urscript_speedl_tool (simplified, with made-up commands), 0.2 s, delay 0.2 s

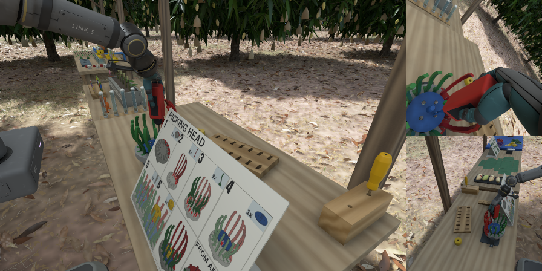R -154 227 681, 4 100 0, 24 -1 97, 35, tips 12 14 104, 20 62 105, 5 62 105. Base. Camera 479, 0 46 89, 100 0 0

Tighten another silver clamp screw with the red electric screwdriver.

speedl(in_tool([0.000, 0.000, 0.000, 0.00, 0.00, 0.00]), a=5)
rq_move(190)
set_thumb([0.000, 0.000, 0.000])
set_index([0.000, 0.000, 0.000])
set_middle([0.000, 0.000, 0.000])
set_base([0.000, 0.000, 0.00])
